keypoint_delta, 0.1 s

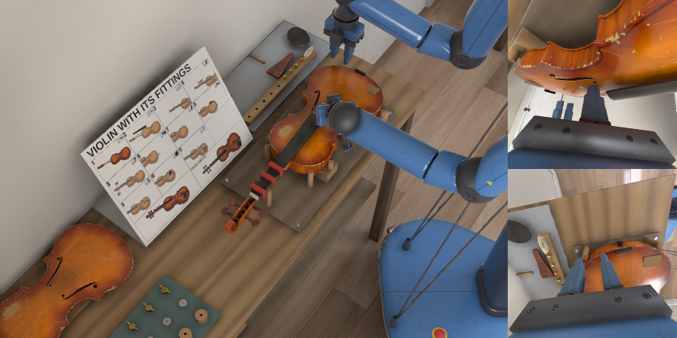R 211 1414 1355, 0 100 0, 81 0 -59, 31. L 164 1421 1171, -11 70 71, -99 0 -15, 0. Base. Camera 2378, -2 82 57, 100 2 0

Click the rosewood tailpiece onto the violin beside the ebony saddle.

R456510530496500502504501497 L500508501502502497502502497 B500500500
